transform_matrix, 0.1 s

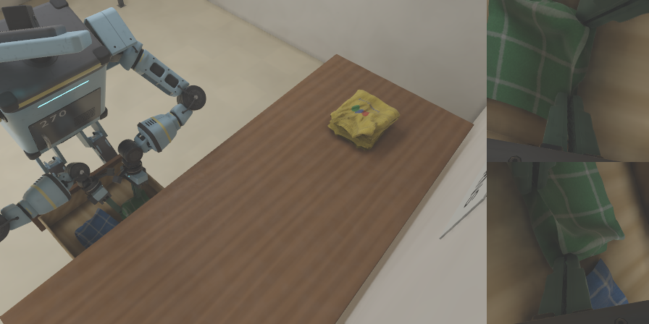R 322 -49 686, 58 18 -80, 82 -14 56, 1. L 323 44 686, 17 -22 -96, -99 -3 -16, 4. Base. Camera 1114 -264 1903, -39 47 -79, 74 67 4
right matrix: 0.011 0.818 0.575 0.322 0.973 -0.141 0.182 -0.049 0.230 0.558 -0.797 0.686; gripper: 0.001
left matrix: -0.007 -0.986 0.167 0.323 -0.976 -0.030 -0.218 0.044 0.220 -0.164 -0.962 0.686; gripper: 0.004
base: 0.000 0.000 0.000

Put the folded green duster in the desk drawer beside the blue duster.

right matrix: 0.009 0.867 0.499 0.322 0.973 -0.122 0.195 -0.050 0.230 0.484 -0.845 0.688
left matrix: -0.006 -0.986 0.168 0.322 -0.976 -0.031 -0.218 0.045 0.220 -0.165 -0.961 0.685; gripper: 0.000
